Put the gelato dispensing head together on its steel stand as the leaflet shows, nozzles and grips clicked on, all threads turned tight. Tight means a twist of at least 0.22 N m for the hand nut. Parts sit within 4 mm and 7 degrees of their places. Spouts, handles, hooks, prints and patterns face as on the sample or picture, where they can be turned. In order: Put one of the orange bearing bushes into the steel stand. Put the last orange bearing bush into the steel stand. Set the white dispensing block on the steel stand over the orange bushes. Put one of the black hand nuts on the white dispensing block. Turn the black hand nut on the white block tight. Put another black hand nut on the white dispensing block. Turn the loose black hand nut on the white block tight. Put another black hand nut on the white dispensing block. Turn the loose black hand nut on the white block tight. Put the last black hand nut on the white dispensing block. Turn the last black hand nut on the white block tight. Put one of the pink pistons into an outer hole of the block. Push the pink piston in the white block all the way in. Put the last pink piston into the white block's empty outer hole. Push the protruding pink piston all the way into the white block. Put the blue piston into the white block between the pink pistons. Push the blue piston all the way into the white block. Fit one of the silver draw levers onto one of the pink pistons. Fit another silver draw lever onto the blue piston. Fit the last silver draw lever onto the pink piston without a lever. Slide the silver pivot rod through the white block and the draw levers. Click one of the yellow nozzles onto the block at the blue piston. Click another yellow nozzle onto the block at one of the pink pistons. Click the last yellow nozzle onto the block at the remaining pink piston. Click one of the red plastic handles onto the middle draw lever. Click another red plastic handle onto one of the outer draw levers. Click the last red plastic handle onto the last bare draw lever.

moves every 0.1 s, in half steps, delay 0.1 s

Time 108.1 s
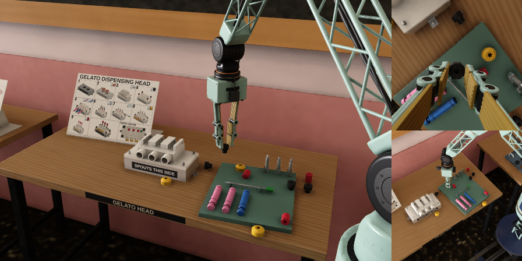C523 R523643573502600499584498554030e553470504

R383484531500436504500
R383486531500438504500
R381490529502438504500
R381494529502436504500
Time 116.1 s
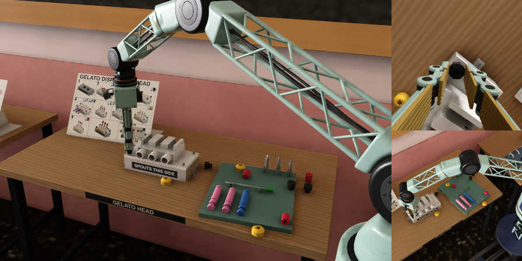C523 R437659595501600500500500600030e505523515

R500500502502580500500
R500500502502580500500
R500500502504578500500
R500500502504578500500
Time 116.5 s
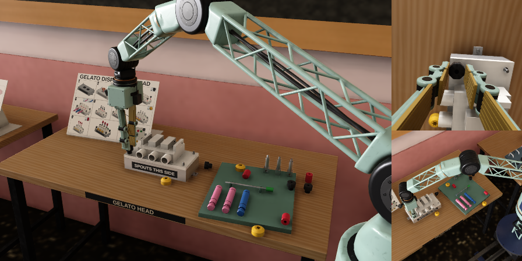C523 R437659595501600499557500582030e506524516

R500500502504580500500
R500500502504580498500
R500500502504580498500
R500500502504580498500
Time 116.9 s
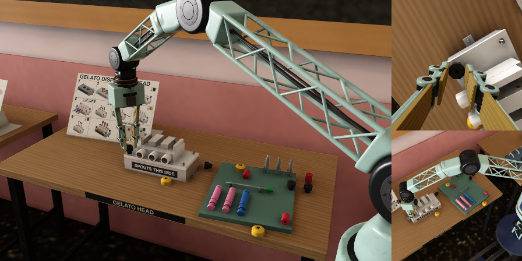C523 R437659595500600499594500535030e506523516

R500500502502578498500
R500500502502578498500
R500500502502580498500
R500500502502580498500
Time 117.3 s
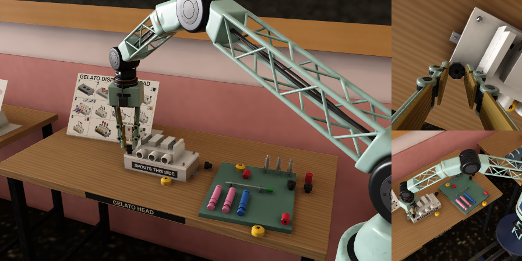C523 R437659595500600500597500476030e506522515

R500500502502580498500
R500502502502580498500
R500502502500578498500
R502502502500578498500
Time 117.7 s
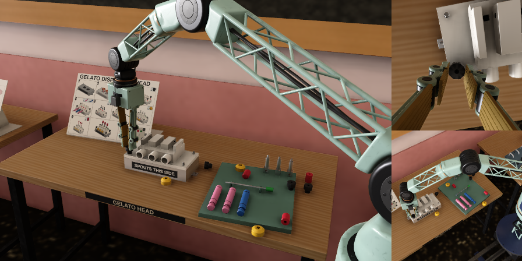C523 R436659595500600500566500425030e506523515

R502502502500580498500
R502502502500580500500
R502502502500578500500
R502502502502578498500
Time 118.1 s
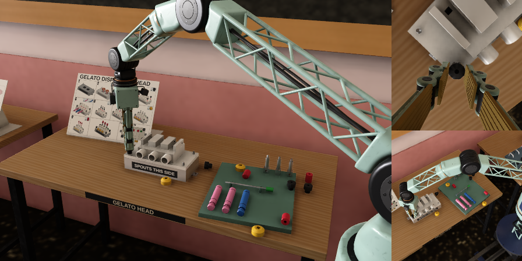C523 R436660595501600500512500401030e506523515

R502502502502580498500
R502502500502576500500
R502502500502566500500
R502502500502540500500
